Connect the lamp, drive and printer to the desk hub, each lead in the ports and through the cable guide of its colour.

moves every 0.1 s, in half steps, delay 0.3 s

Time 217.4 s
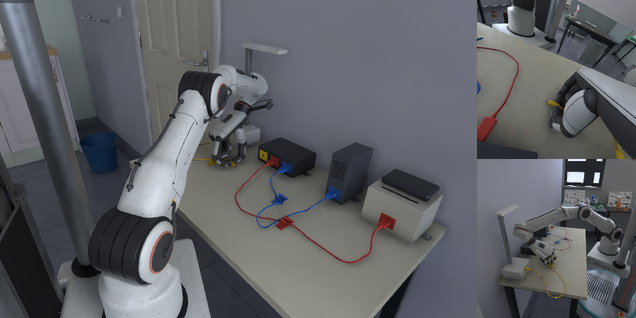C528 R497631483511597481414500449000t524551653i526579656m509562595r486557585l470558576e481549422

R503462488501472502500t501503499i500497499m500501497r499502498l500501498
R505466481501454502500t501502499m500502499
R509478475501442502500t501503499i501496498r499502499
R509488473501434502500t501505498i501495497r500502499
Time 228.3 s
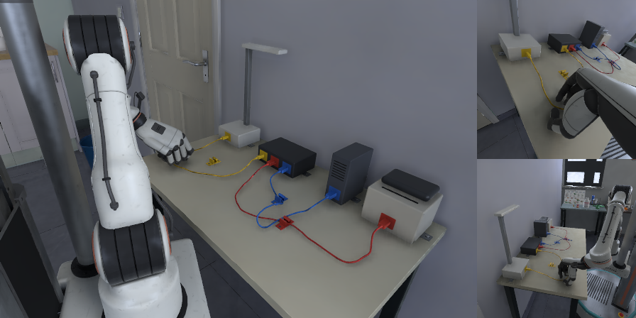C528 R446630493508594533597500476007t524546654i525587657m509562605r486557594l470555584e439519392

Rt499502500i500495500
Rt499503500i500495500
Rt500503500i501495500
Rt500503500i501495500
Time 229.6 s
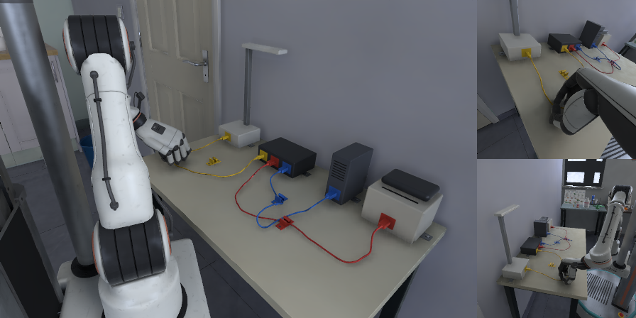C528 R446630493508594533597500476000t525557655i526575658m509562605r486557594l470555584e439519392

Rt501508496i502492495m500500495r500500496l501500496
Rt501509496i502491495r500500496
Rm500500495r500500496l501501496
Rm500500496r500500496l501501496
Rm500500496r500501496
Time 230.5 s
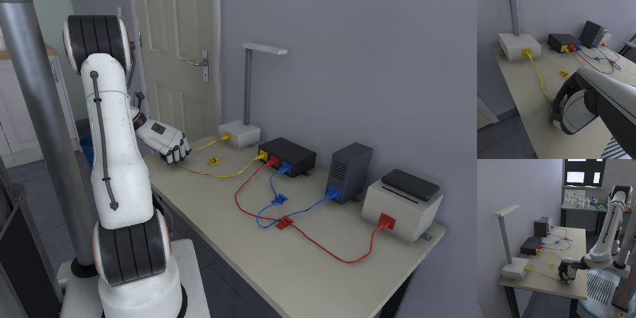C528 R446630493508594533597500476000t525557655i527574657m509562596r486557585l470557577e439519392

R524458492496484501500t500505498i501494497m500501497r499501497
R547464486491470502500t500504498i501495497m500502498r499502499l500501499
R574476481487454500500t500505498r499502499
R590486475484444499500t500506497i501494496r500502499
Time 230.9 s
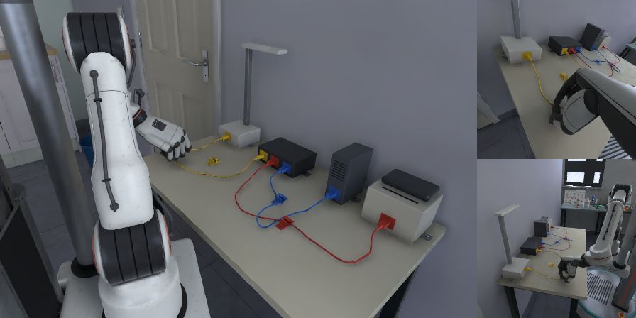C528 R447626493507594532598500479000t525557655i527575657m509562591r486558581l469558573e440518390

R596492473483438498500t500507497i501493496r500502499
R594496475482438496500t500508496i501492495
R592500474484440495500i501491495
R583502476487446493500t500509495
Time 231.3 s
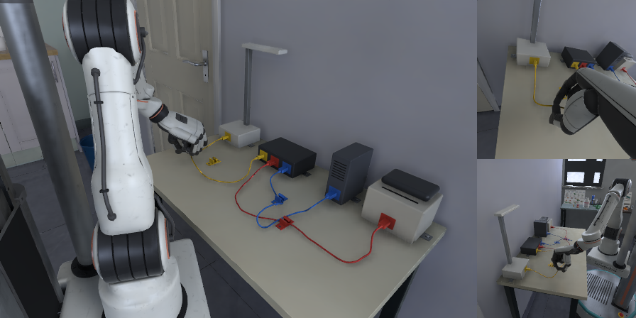C528 R465622487496598521598500521000t525557655i527575658m509564589r486561580l469559573e451510373

R568504480491456492500
R549504487494468495500
R533504490496480495500
R518500494499490496500
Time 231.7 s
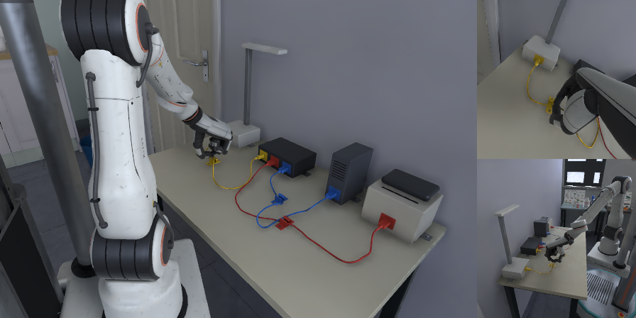C528 R482623482494600508581500558000t525557655i526575658m509564589r486561580l469559572e456508364

hold
R502498499t501507496i502492495m500500499
Rt500505498i501494497
Rt500504498i501495497m500500501
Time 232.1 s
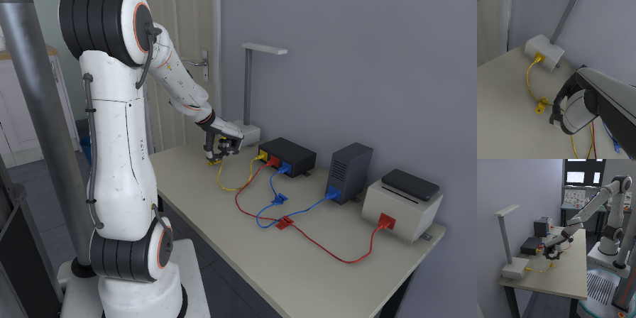C528 R487623481495600505575500566000t525557655i526575658m509564589r486561580l469559572e456508363

Rr500500501
Rm500499502l501500501
hold
hold
Rm500500501r500499500
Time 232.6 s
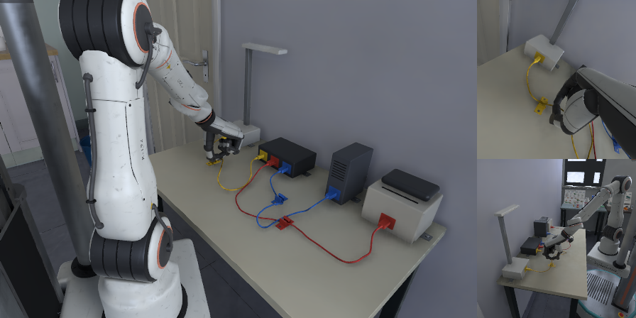C528 R487623481496600505575500566000t525557655i526575658m509563590r486561581l469559573e456508363

hold
R499500498
hold
hold
R500498497
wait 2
R497504500497500500500
R494512502495500496500
R494516502491500492500
R498518501487500487500
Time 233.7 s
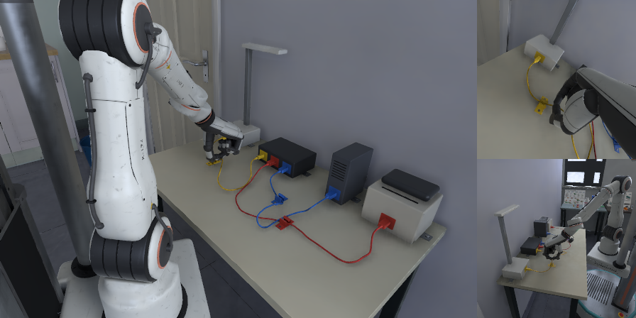C528 R487624481496600505575500566000t525557655i526575658m509563591r486560581l469559573e456508363

R500520500485500487500
R499520498486500488500
R500514500490500490500
R499510498492500493500
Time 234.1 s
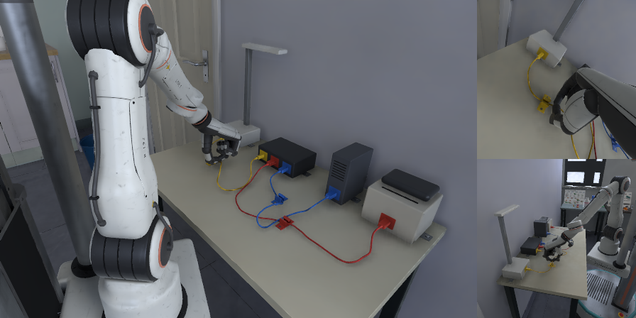C528 R486627481501600499576500566000t525557655i526575658m509563591r486560581l469559573e456509368

Rt500505498
R500508497i501494497m500501499r499501499
Rt500506497i501493496l500500499
Rt500507497m500501498
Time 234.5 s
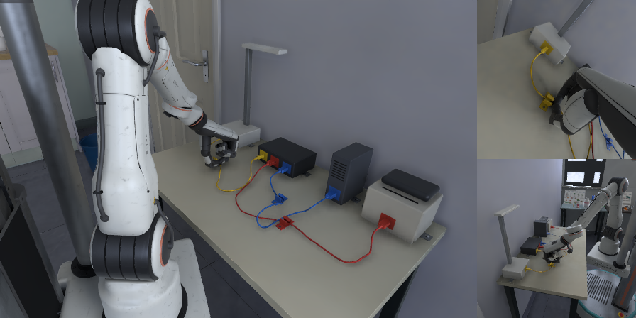C528 R486630481509599490576500565000t525557655i527575657m509563591r486560581l469559573e456511374

Rt501508497i502492496r500501499
R500506497t501509496i502491495
hold
Rr500500499
hold
Rt500505498i500496497m500499503r500499502l501499502
Rt499497499i499505499m500497510r500496505l501499505
Rt500491500i499510500m500498508r500497511l502496508
Rt500490501i499511501m499499511r500498506l501498509
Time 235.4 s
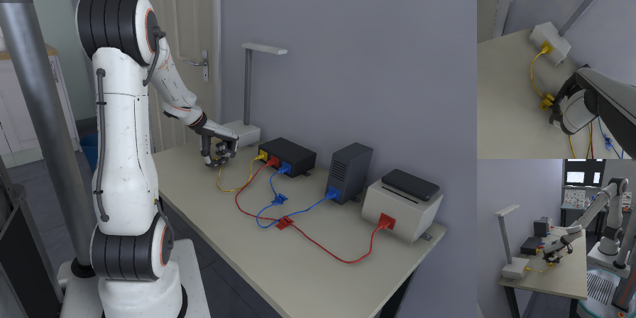C528 R486630481509599490576500565000t525557654i527574657m509564590r486561580l469559573e456511374

Ri498511502r500500503l500499506
Ri498508502m500500506r500500503l500500503
Rt500498501i499506502l500500502
Ri499505503r500500503
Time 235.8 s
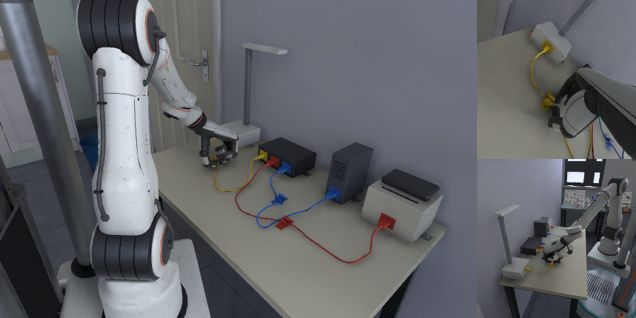C528 R486630481509599490576500566003t525548654i526584655m509561603r486557589l470556583e456511375

Rr500500502
Rr500500502
Rt500502500i500501501r500500501
Rt500505498i500498499m500500497r500500497l501500497
R502502496t500506498i500497499
R499490496t500499504i499501504
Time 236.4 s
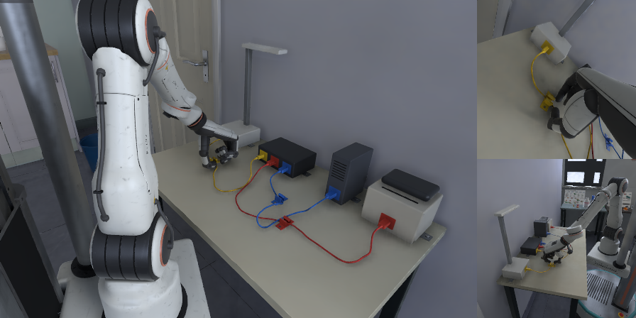C528 R486630481509599490576500566006t525547655i525587656m509561605r486557594l469556585e456511374

R494474492t499479519i497519519m500500501r500500501l500500501
R481454485504506502500t500466522i496529521m500500503r500500503l500500503
R468440475508518504500t498473514
R450432463515534509500t498485505i499515505
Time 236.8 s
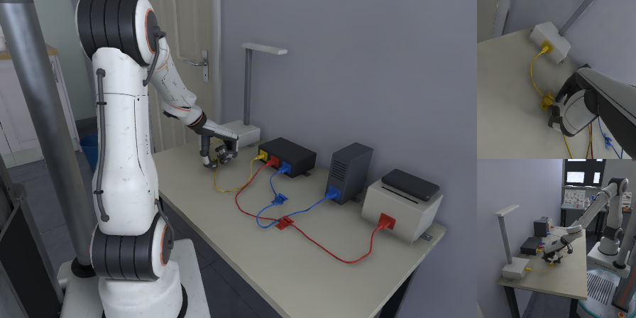C528 R486629480509599490576500565004t524549657i525587659m509561603r486557591l470556582e456511374

R433428453521546514500i500505501
R424426448525552513500t499498500
R427430448524550512500
R437438455520544510500
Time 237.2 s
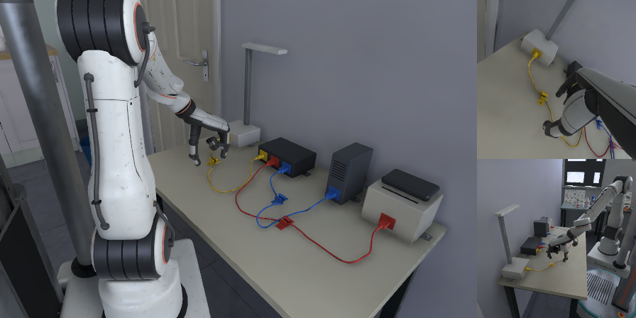C528 R477616475503600498586499550051t522517677i521617678m509561605r486557593l470556585e454508364

R450452465515536506500
R464468477509524505500
R478482484505514504500
R491492492
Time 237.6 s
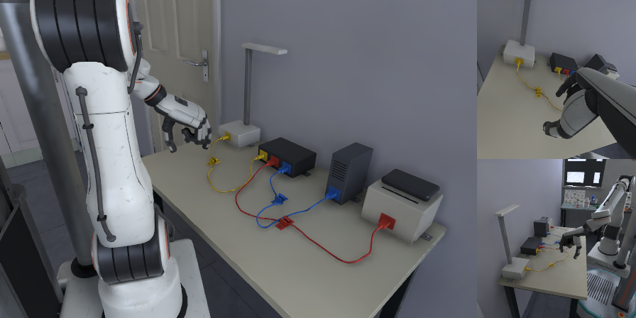C528 R462602466499599517598498518052t521516676i521617678m509561605r486557593l470556585e455508349

hold
R502498499
hold
hold
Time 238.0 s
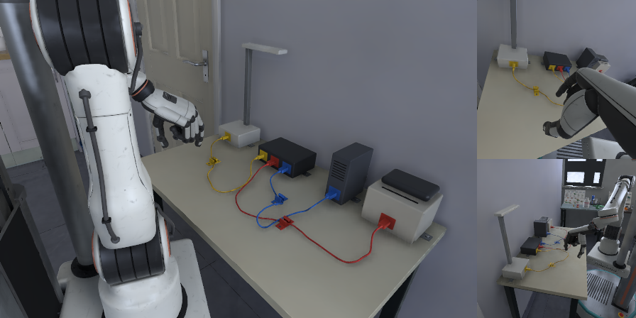C528 R458598463499598521600499508052t522516676i521617678m509561605r486557593l470556585e456508348

hold
hold
hold
hold
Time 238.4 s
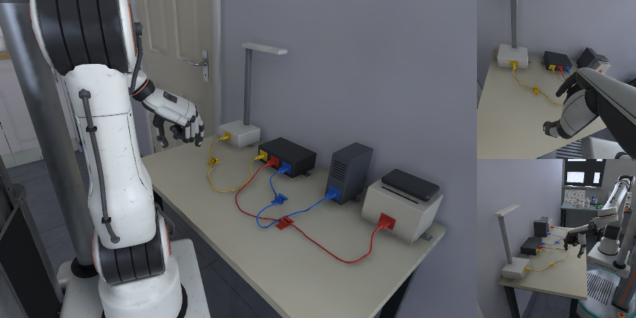C528 R458598463499598520600500509052t522516676i521617678m509561605r486557593l470556585e456508348

hold
hold
hold
hold
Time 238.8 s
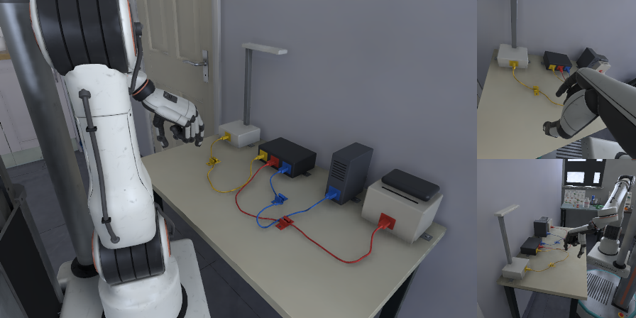C528 R458598463499598520600500509052t522516676i521617678m509561605r486557593l470556585e456508348

hold
hold
hold
hold
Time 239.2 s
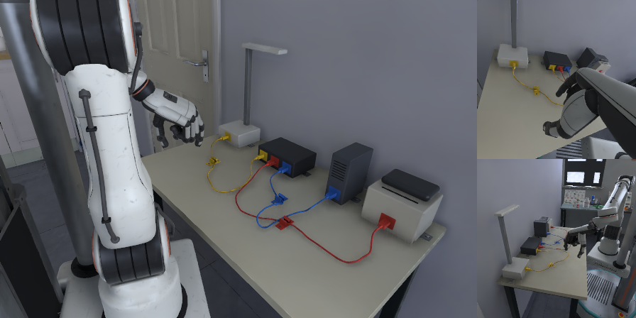C528 R458598463499598520600500509052t522516676i521617678m509561605r486557593l470556585e456508348

done
